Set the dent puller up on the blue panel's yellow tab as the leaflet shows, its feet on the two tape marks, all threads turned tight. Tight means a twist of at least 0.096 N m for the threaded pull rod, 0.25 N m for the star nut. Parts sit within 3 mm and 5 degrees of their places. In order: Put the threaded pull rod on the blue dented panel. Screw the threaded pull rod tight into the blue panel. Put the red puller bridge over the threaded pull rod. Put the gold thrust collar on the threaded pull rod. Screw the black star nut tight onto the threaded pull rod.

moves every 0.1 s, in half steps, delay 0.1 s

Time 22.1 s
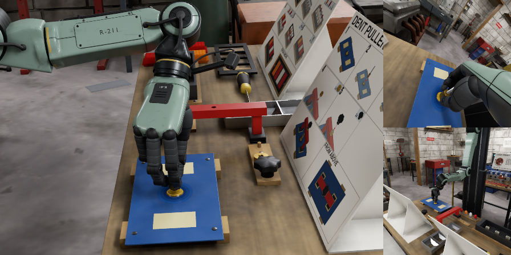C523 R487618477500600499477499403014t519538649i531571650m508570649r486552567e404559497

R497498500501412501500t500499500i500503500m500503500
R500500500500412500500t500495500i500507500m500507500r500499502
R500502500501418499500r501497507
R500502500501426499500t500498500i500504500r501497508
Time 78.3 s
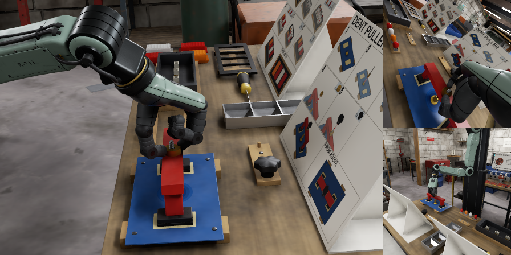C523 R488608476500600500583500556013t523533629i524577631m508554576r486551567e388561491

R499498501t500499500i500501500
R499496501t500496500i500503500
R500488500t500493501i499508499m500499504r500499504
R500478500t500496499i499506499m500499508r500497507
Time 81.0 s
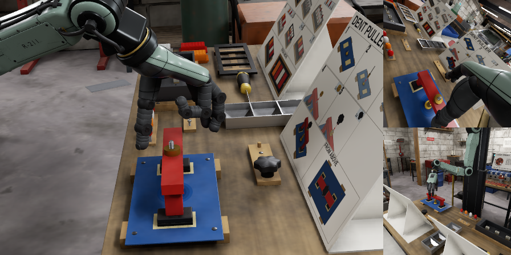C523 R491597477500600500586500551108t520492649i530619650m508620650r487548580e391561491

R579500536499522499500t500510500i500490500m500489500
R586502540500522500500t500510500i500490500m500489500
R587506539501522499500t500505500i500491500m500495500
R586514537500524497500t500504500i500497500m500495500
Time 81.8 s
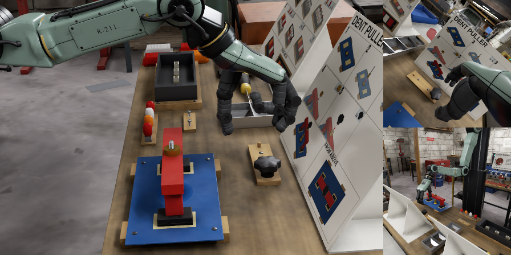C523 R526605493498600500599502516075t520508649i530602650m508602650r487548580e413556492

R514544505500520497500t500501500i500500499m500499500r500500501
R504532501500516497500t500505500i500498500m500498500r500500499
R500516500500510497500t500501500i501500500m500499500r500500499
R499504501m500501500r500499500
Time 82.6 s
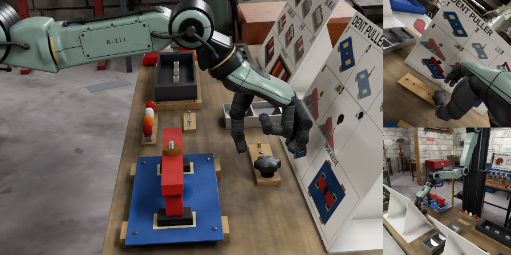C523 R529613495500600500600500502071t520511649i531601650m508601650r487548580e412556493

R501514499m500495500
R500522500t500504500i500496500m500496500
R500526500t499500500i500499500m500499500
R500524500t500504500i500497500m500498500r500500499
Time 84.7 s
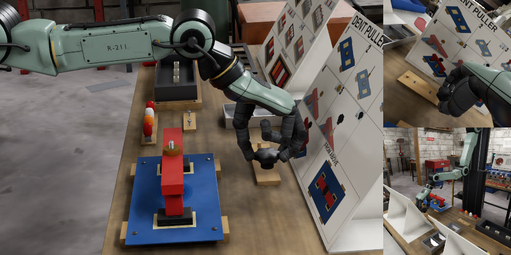C523 R529614494500600500600500504042t520524649i531584650m508584650r487549573e413556493

R487410493501486501500m500494498r500501497
R477420489500482500500
R467434485500480500500r500501497
R457452481501480501500
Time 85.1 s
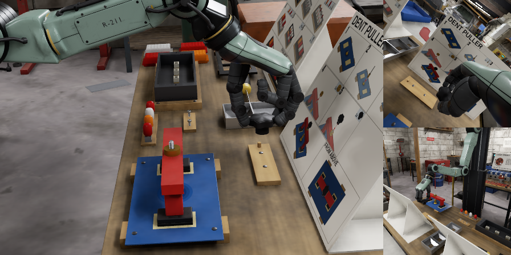C523 R525596493501600499599500516042t520524649i531584650m508584650r487550570e411557491

R449470479500480503500
R436486472500480503500r500501499
R426494465501480501500
R413500461501480501500
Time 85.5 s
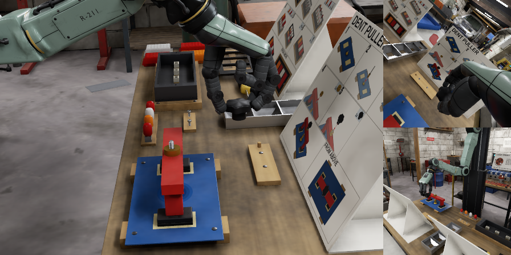C523 R514590488501600499596500529042t520524649i531584650m508584650r486551568e405558490

R408500460500480503500
R416502464500482503500
R427504469500484503500
R449508479500484503500
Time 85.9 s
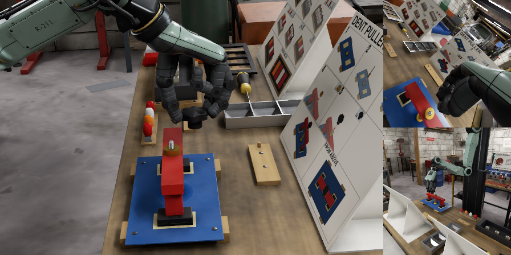C523 R493590479501600500590499544042t520524649i531584650m508584650r486551568e391561491

R469508487500486503500
R486506492500492503500
hold
hold
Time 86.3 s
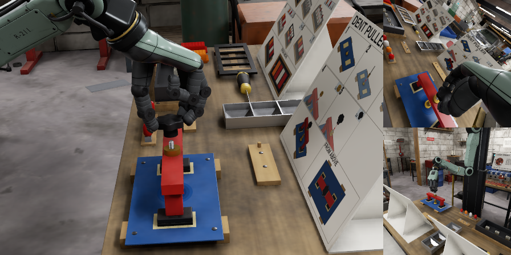C523 R487591476500600500586500551041t520524649i531584650m508584650r486551568e389561491

hold
R500500503
R500504503
R500508503
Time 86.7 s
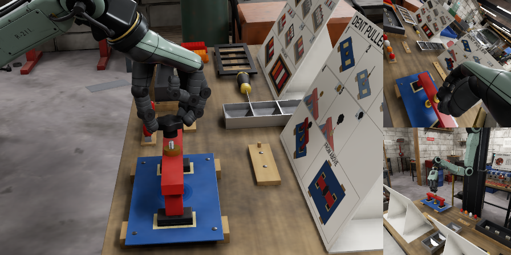C523 R487591477500600500586500551041t520524649i531584650m508584650r486551568e390561491

R500508503
R500508500
R500510500
R500510500
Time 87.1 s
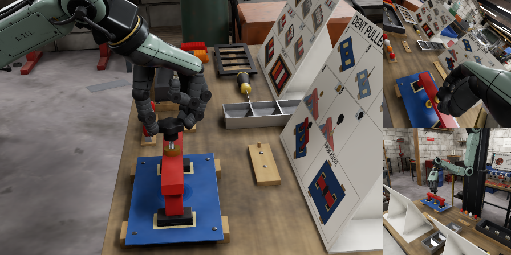C523 R487593477499600500586501551041t520524649i531584650m508584650r486551568e389561491

R500508500
R500508500
R500508500
R500506500
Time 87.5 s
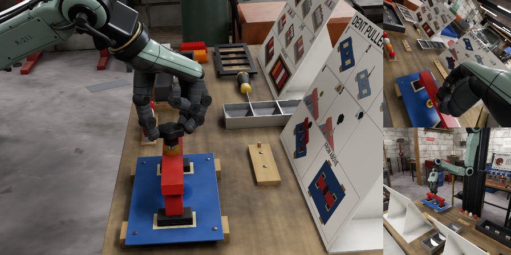C523 R487595477499600500586500551041t520524649i531584650m508584650r486551568e389561491

hold
R499500501
hold
hold
R500500500499528499500t501522495i499489497m499491497
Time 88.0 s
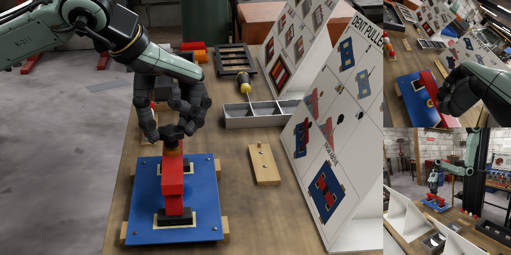C523 R487596477499600500586500551042t520524649i531584650m508584650r486551568e388561492

R500500500499556499500t502532491i499484495m499486495
R499500501499564499500t502530492i499486496m499487496
R499500501500562500500t502513498i499494499m500494499
R500500500501560499500t501499500i499500500m501500500
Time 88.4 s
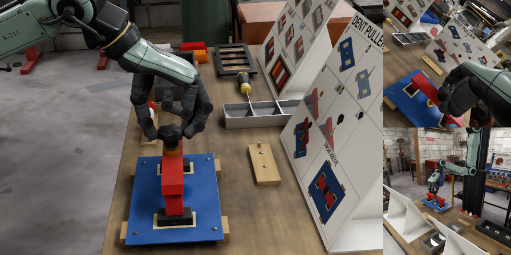C523 R487596477499600500600501508041t518525649i531584650m508584650r486551568e379561495

R500500500499558499500t502498500i499501500
R503500503499554499500i500501500m500501500
R520500519t501499500i500501500
R540502530500502500500t501498500i500502500m500502499
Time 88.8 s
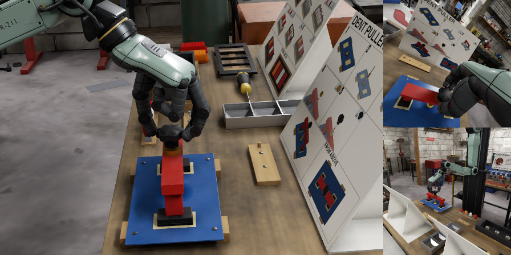C523 R488596478500600500596500473046t519520649i531585650m508586650r486551568e376561495

R551502519499490501500t501496500i500507500m500506500r500499502
R555502497500488500500t501497500i500509500m500509500r500498506
R546500483500488500500r500499506
R535500472499488499500t495505500r500499507
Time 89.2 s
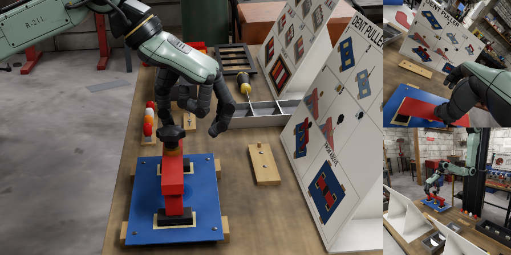C523 R499596480499600500598501480065t527510649i531594650m508594650r487550573e387561494

R517502461500486497500t491507499r500499506
R502502455500486500500t489506499r500499505
R483504457499484501500
R465506467500484500500t484492501
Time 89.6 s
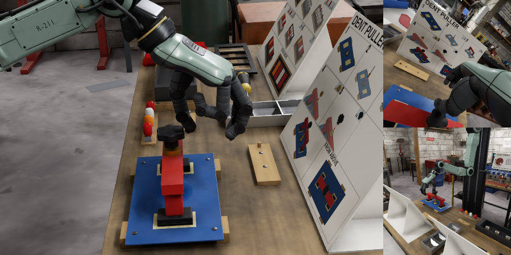C523 R502596474500600500599500487048t529528647i531595650m508595650r487549579e390561493

R453508486500484500500t484485501
R449508507500486500500t489480502
R458504527499486499500t497481501
R473502540499486499500t502487501
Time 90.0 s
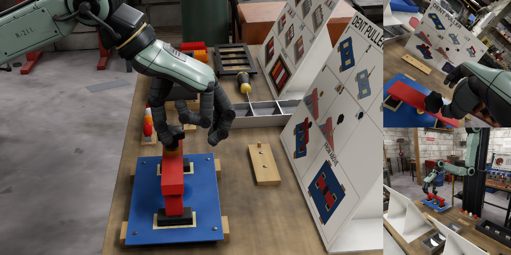C523 R493596472500600500600500497059t508517648i531595650m508595650r487549579e385561493

R491502544500488500500t505494500
R507502539501488501500t508499501
R521500531501488501500t508503501
R532500525500488500500t509508501
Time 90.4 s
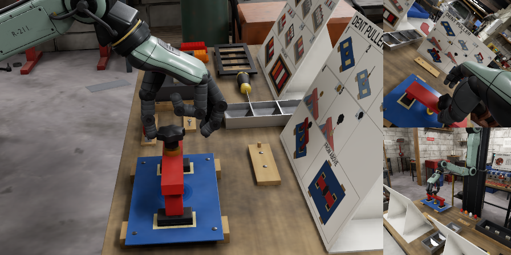C523 R492597481500600500600500507072t513503648i531595650m508595650r487549579e381561495

R540500510500488500500t507513501
R544500495501488499500t503516500
R536500476501488499500t497519500
R523500461499488499500t493517500
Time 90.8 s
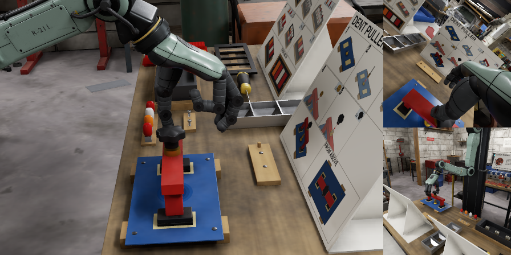C523 R500597483499600500599500516061t533515648i531595650m508595650r487549579e391561492

R503500453499486499500
R483504457500486500500t487498500
R467504468500486500500t485489501
R456506486500486500500t486482501
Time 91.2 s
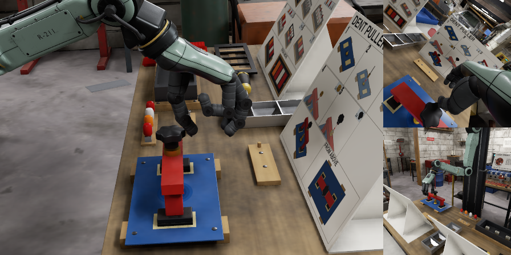C523 R499596475500600499597500525040t519536646i531595650m508595650r487549579e393561491

R452506507500486500500t493477502
R455506524501486501500t500478501
R468504536501488501500t505485501
R484502543500488500500t508493501
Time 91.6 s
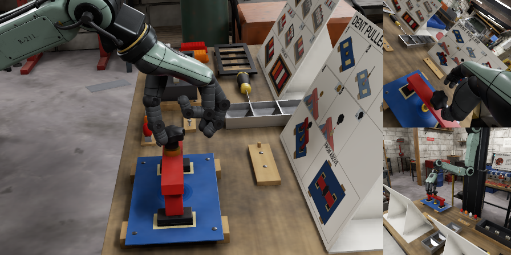C523 R491597478500600500594500534067t507509647i531595650m508595650r487549579e386561493

R504502542500488500500t511499501
R521502536501490501500t512505502
R532502525501490501500t510510501
R540500510500488500500t505513501
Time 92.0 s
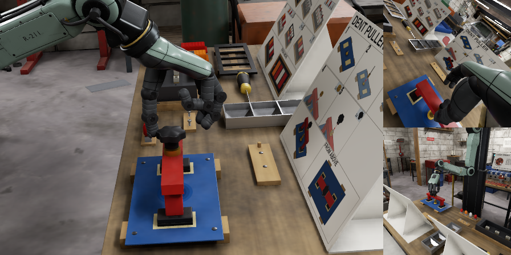C523 R492597486499600499591501541074t521502648i531595650m508595650r487549579e387561493

R539500493501488499500t499516500
R536500476501488499500t495516500
R523500461500486497500t488512500
R505502455500484497500t485503500
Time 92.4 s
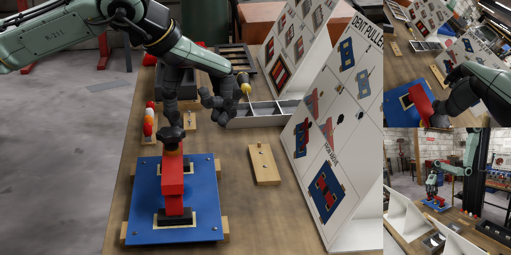C523 R500597485499600500588501548052t533524648i531595650m508595650r487549579e395560490

R483504457500486500500t487493501
R467504465500486500500t487485501
R454504484500486500500t493479502
R449506504501488501500t499477502
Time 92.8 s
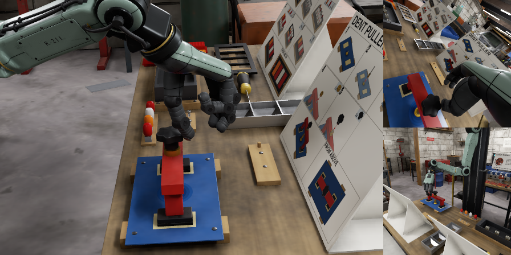C523 R497596477501600500582500557046t512530647i531595650m508595650r487549579e398560488

R454504522501488501500t504483501
R467502535499488501500t509491501
R487502543499488501500t511498501
R503502544501490501500t511504501
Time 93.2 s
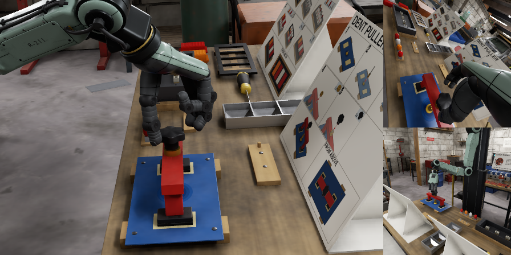C523 R489597483500600499576501565073t514503648i531595650m508595650r487549579e392561491

R518500534501490501500t509509501
R530500523500488500500t504513501
R538500509501488499500t500515500
R539500493501488499500t495516500
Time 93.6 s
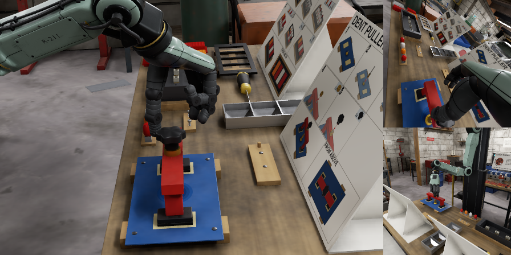C523 R492597489499600499571501570070t531506649i531595650m508595650r487549579e395560490

R535500475501486499500t488513500
R524502460501486499500t485504500
R505504455500486500500t484495500
R483504454500486500500t487486501
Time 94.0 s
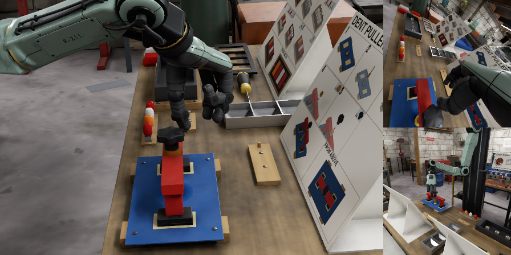C523 R498597484499600500564501577041t520534646i531595650m508595650r487549579e404558486

R465504467500486500500t493481502
R456504480500488500500t499478502
R466502492500492500500t504483501
R484502499t508490501
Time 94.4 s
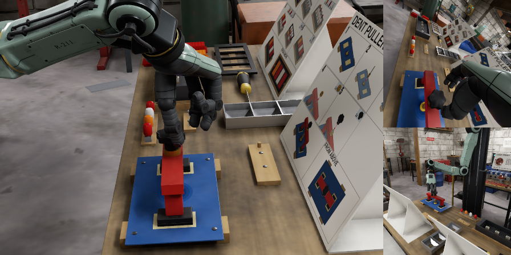C523 R492597479500600499557500582061t509515648i531595650m508595650r487549579e403559485

Rt509496501
Rt508500501
Rt506503500
Rt504505500
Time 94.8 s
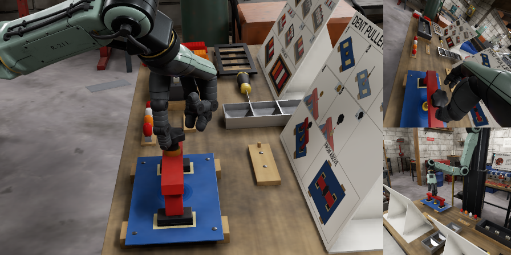C523 R491597479500600499557501582068t519508649i531595650m508595650r487549579e402559486

Rt503506500
R493498504t503507500
R480500512500494500500t503508500
R469500521500490500500t503509500
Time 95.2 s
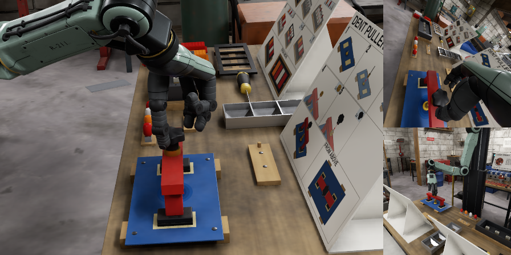C523 R490597480500600499555501583066t519510648i531595650m508595650r487549579e401559486

R471498530500488500500t503510500
R481500537500488500500t503511500
R497500541501490501500t501511500
R509500539501488501500t499511500
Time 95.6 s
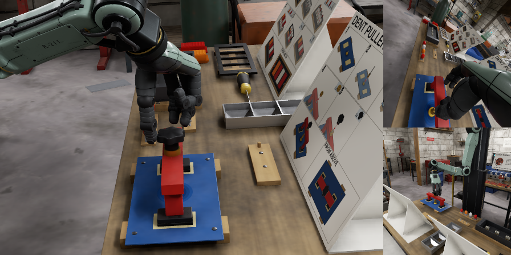C523 R485597487500600499548501588062t524514649i531595650m508595650r487549579e398560488

R525500532500488500500t497510500
R533500520500488500500t495507499
R537500508501488499500t492503499
R537500493501486499500t490498500
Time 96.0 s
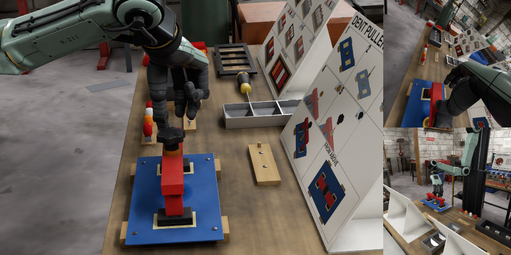C523 R491597492500600499540501592049t524527648i531595650m508595650r487549579e404559488

R531500479500486500500t491494500
R522500468500488500500t491489501
R509502462501488499500t495486501
R493502461501488499500t499484501
